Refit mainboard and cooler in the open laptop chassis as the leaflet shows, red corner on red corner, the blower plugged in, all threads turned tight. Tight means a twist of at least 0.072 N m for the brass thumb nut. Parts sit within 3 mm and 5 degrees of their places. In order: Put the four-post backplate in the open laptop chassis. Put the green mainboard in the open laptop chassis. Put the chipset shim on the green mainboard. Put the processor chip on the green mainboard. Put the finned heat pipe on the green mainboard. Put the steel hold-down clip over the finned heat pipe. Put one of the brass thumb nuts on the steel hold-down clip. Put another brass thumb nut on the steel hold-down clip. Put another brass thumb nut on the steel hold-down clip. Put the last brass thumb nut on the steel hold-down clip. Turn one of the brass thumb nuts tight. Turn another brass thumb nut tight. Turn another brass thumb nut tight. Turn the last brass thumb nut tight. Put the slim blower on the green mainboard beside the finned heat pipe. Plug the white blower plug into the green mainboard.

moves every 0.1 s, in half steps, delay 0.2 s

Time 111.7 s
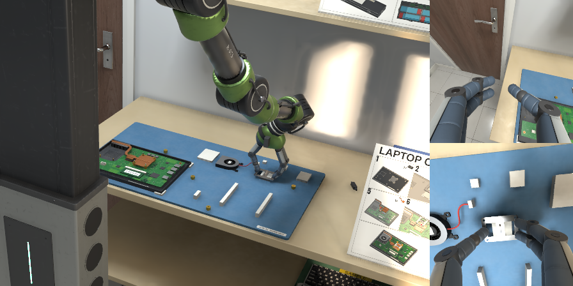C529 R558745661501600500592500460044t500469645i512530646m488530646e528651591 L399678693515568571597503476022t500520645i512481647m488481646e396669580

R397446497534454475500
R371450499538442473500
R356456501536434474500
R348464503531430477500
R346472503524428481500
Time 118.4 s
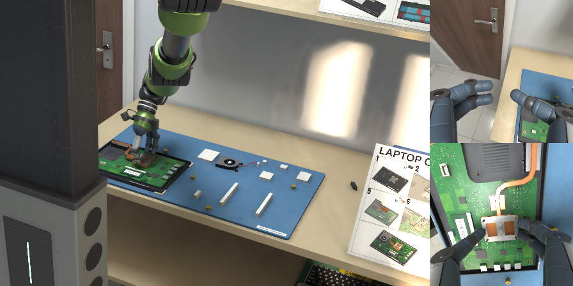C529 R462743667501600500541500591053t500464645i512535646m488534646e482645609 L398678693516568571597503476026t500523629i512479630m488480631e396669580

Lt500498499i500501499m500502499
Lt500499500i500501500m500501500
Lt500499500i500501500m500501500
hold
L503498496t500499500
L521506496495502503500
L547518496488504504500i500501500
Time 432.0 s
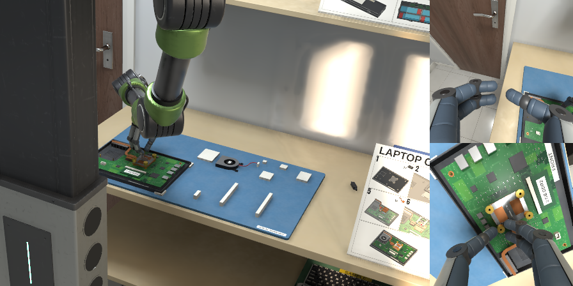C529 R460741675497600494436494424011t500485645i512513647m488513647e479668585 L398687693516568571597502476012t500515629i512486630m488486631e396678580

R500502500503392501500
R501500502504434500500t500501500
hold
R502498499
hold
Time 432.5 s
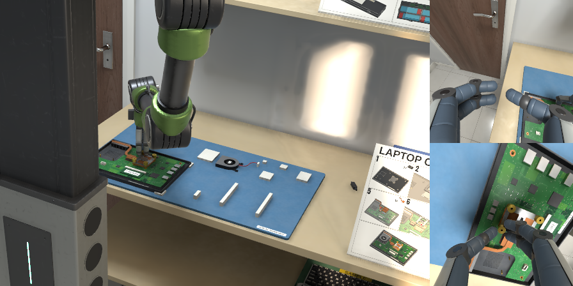C529 R460741675501600494509494401011t500485645i512513647m488513647e484672578 L398687693516568571597502476012t500515629i512486630m488486631e396678580

hold
R502500499498504501500t500503500i500496500m500495500
R502500499499508503500t500504500i500495500
R502500499499512503500t500504500i500495500m500494500
R502500499500518500500t500499500i500499500m500494500
R503500496500550500500t500501499i500498499m500498499
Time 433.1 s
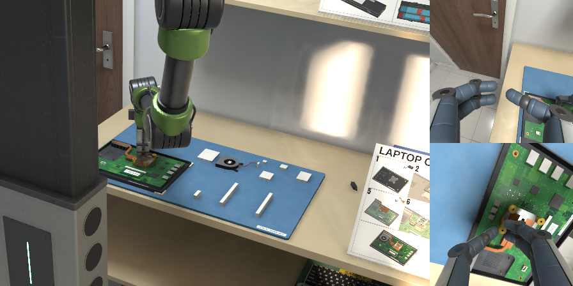C529 R460742675501600494509494401006t500487645i512511647m488511647e485672578 L398687693516568571597502476012t500515629i512486630m488486631e396678580

R503498496499588498500t500505498i500496498m500497498
R504498495500620500500
R504498495499636498500t500504499i500499500m500498499
R504498495501642497500
R504498495501644497500t500505499i500499500m500497499
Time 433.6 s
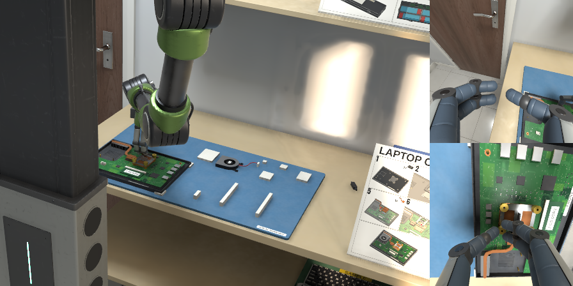C529 R461742675498600494466493406003t500488645i512508646m488508647e482671581 L398687693516568571597502476012t500515629i512486630m488486631e396678580

R503498494501644497500t500505498i500498499
R502496495501646497500t500506498i500497499m500496498
R501496493499646498500m500495498
R501496493499644498500
R499496494499644498500t500506497i500497499
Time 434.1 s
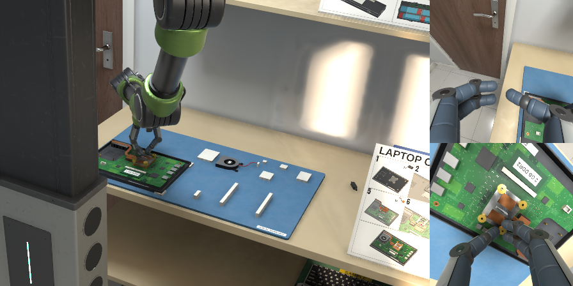C529 R461742674494600499402493482003t500489645i512509646m488508647e476663593 L398687693516568571597502476012t500515629i512486630m488486631e396678580

R499496494497644499500
R499496494497644499500
R499496494497644499500
R497496495499644498500
R498496496499644498500
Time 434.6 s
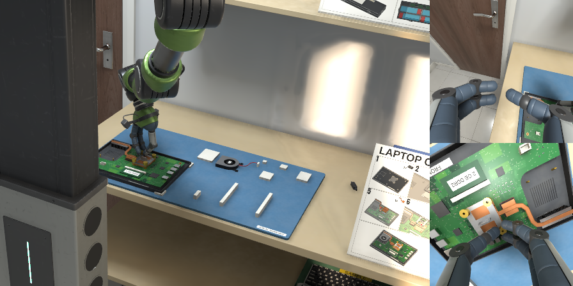C529 R461742674496600504436494577002t500489645i512508646m488508647e475652609 L398687693516568571597502476012t500515629i512486630m488486631e396678580

R496496497498644501500
R496496497498644501500
R497498499500644500500
R497498499500644500500
R498498501500646500500
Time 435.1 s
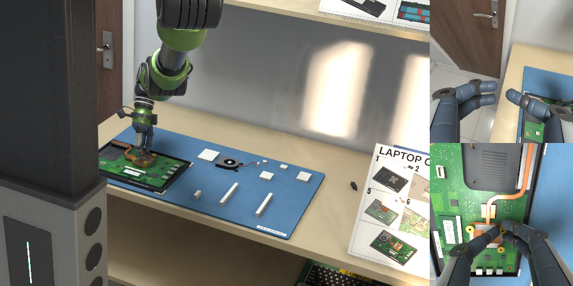C529 R460742674502600505535495594002t500489645i512508646m488508647e481653609 L398687693516568571597502476012t500515629i512486630m488486631e396678580

R498496501501646502500
R500496500501644502500
R500498500501644502500
R503498501500644500500
R503498501500644500500
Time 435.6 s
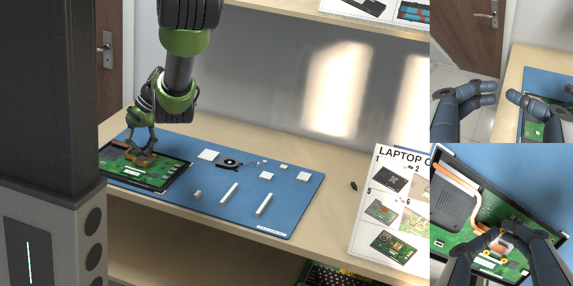C529 R460742674506600500599494516002t500489645i512508646m488508647e486665594 L398687693516568571597502476012t500515629i512486630m488486631e396678580

R503498501502640499500
R502498499503636501500
R502496499503606501500
R500496500503564501500
Rt500505499i500498499m500496498
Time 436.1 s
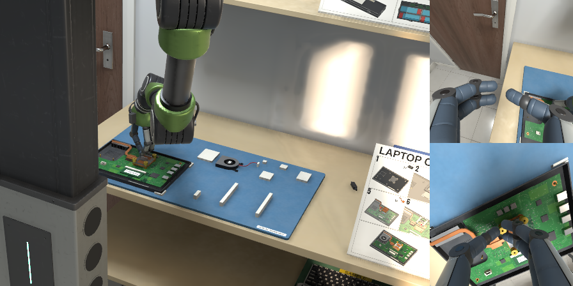C529 R460742675504600494564493423002t500489645i512508646m488508647e487671581 L397687693516568571597502476012t500515629i512486630m488486631e396678580

Rt500503499
R501498497
Rm500497499
Rt500502499i500498499m500498499
Rt500501500i500499500m500499500
R502498495t500499500i500501500m500501500
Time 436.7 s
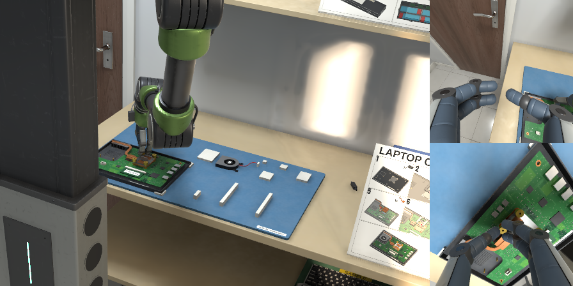C529 R460742675502600495540494409003t500489645i512509647m488508647e486672579 L398687693516568571597502476012t500515629i512486630m488486631e396678580

Rt500498500i500503500m500502500
Rt500497500i500503500m500503500
Ri500503500
hold
Rt500501500i500502500m500502500
R501498497500492500500t500501500i500501500m500502500
R501496497500456500500t500500501
R501496497500416500500t500499500
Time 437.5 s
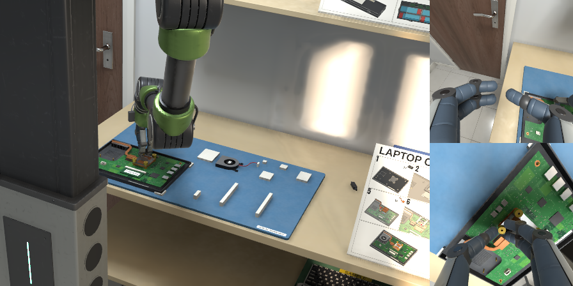C529 R460742675502600494541494409009t500486645i512513647m488512647e486672579 L398687693516568571597502476012t500515629i512486630m488486631e396678580

R498494496501382502500
R498494496501366502500
R498494496502356504500
R499496498502354504500t500501500
R499496498500352504500
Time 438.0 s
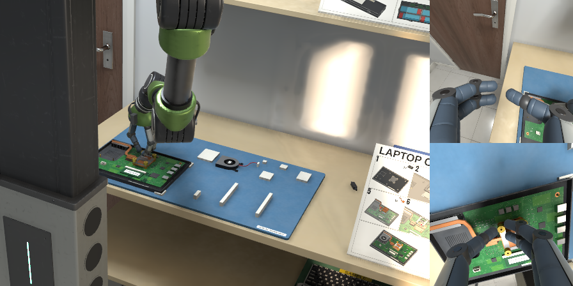C529 R460741674506600497589493455011t500485645i512513647m488513647e487670583 L398687693516568571597502476012t500515629i512486630m488486631e396678580

R501496497499354503500
R500496496499354503500
R501496493498354501500
R502496495498354501500
R502496495498354501500
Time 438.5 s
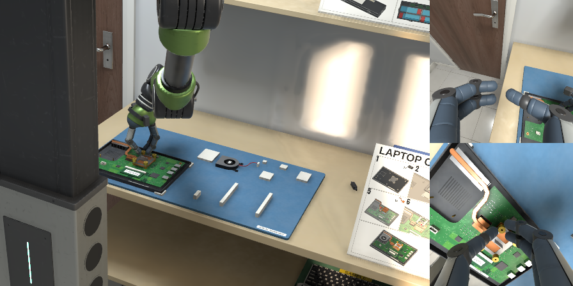C529 R460741674504600503582495556010t500486645i512513647m488513647e486662599 L398687693516568571597502476012t500515629i512486630m488486631e396678580

R502496495498354501500
R502496495498354501500
R502498495500354500500
R503498496500354500500
R503498496500354500500
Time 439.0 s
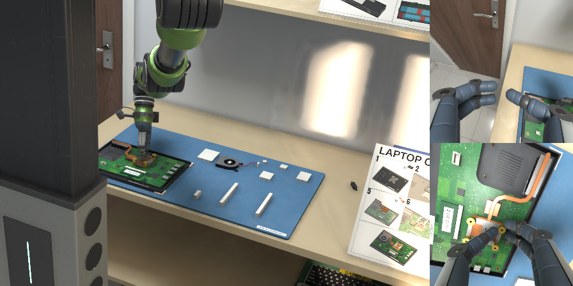C529 R461741674499600505490495599010t500486645i512513647m488513647e479650611 L397687693516568571597502476012t500515629i512486630m488486631e396678580

R504496498500354500500
R504498498500354500500
R504498498500354500500
R504498498502354499500
R502498499502354499500t500499500
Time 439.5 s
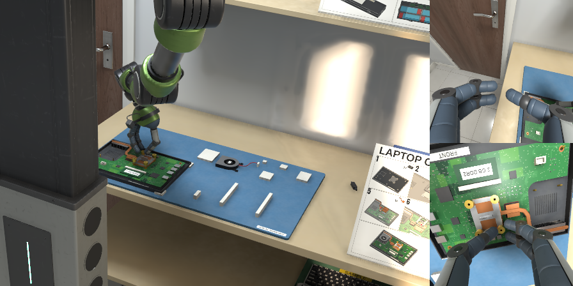C529 R461741675494600502408494540010t500486645i512513647m488513647e474655604 L398687693516568571597502476012t500515629i512486630m488486631e396678580

R502498499502354499500
R502498499502354499500
R501500497502354499500
R501502497503354501500
R500502500503360501500t500501500
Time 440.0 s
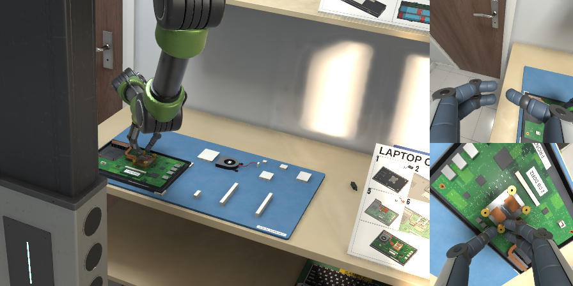C529 R461741675495600495421493439011t500485645i512513647m488513647e478667588 L398687693516568571597502476012t500515629i512486630m488486631e396678580

R500502500503366501500t500501500
R501502502503392501500
R501500502503434501500
R502500499503470501500
hold
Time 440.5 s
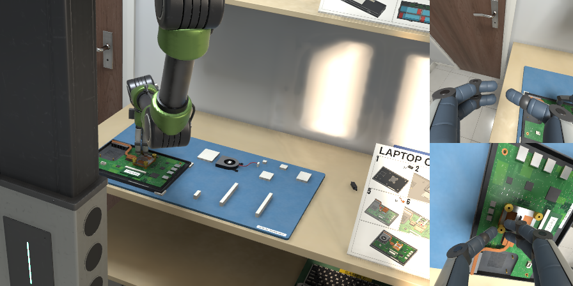C529 R460741675500600493503493400011t500485646i512513647m488513647e484672579 L398687693516568571597502476012t500515629i512486630m488486631e396678580

hold
R501498497
Rt500504500i500496500m500496500
R502498499500504500500t500505500i500495500m500495500
R500500500502508499500t500505500i500495500m500495500
R500500500502512499500t500499500i500495500m500494500
